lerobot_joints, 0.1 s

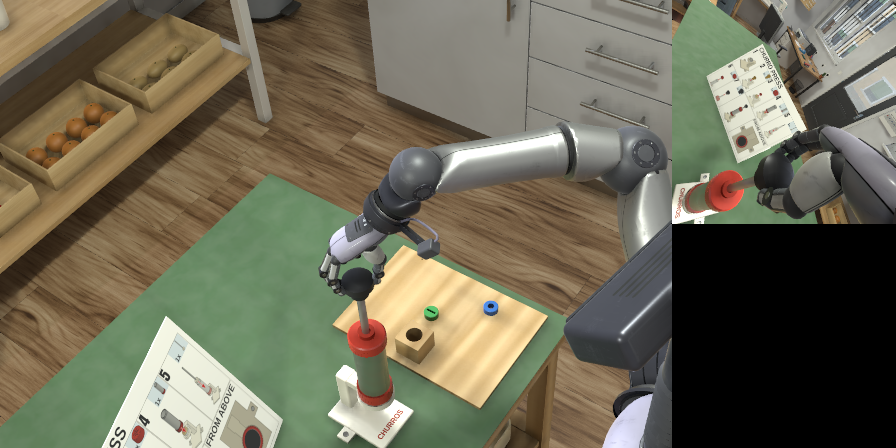R joints 147 47 55 97 -57 -60 7, 505 -114 372, -1 1 -100, 83 56 0, 38, tips 11 14 104, 20 63 105, 5 65 105, -8 36 47. Torso joints 827. Base. Camera 52 589 1401, 38 -56 -73, -89 -44 -12
{"j1.pos": 147.1, "j2.pos": 46.9, "j3.pos": 54.7, "j4.pos": 96.7, "j5.pos": -56.8, "j6.pos": -60.1, "j7.pos": 6.9, "grip.pos": 47, "thumb_x.pos": 10.8, "thumb_y.pos": 13.7, "thumb_z.pos": 104.3, "index_x.pos": 20.2, "index_y.pos": 63.1, "index_z.pos": 105.1, "middle_x.pos": 4.6, "middle_y.pos": 64.6, "middle_z.pos": 105.1, "ring_x.pos": -8.1, "ring_y.pos": 35.7, "ring_z.pos": 47.0, "t1.pos": 827.5, "forward.pos": 0.0, "left.pos": 0.0, "turn_left.pos": 0.0}

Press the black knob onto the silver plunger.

{"j1.pos": 146.7, "j2.pos": 47.7, "j3.pos": 53.6, "j4.pos": 98.8, "j5.pos": -58.1, "j6.pos": -58.2, "j7.pos": 7.6, "grip.pos": 28, "thumb_x.pos": 15.8, "thumb_y.pos": 53.8, "thumb_z.pos": 88.5, "index_x.pos": 17.9, "index_y.pos": 42.8, "index_z.pos": 99.6, "middle_x.pos": 4.4, "middle_y.pos": 44.5, "middle_z.pos": 97.9, "ring_x.pos": -8.1, "ring_y.pos": 35.7, "ring_z.pos": 47.0, "t1.pos": 827.5, "forward.pos": 0.0, "left.pos": 0.1, "turn_left.pos": 0.0}
